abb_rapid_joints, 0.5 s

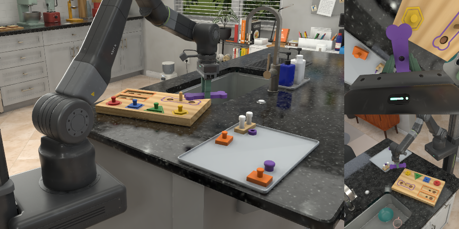R joints -15 46 66 0 68 42, 647 92 120, 0 -1 -100, 45 89 0, 37. Torso joints 524. Base. Camera -248 -881 531, 56 75 -35, 80 -60 -1
MoveAbsJ [-15.3,45.8,66.2,-0.3,68.0,42.5], vmax, fine, tool0;
g_MoveTo 37.0;
Set_torso [524.3];
Set_base [0.0,0.0,0.0];

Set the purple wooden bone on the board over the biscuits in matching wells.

MoveAbsJ [-25.6,52.1,54.8,-0.2,73.1,74.1], vmax, fine, tool0;
g_MoveTo 0.3;
Set_base [0.0,0.1,0.0];
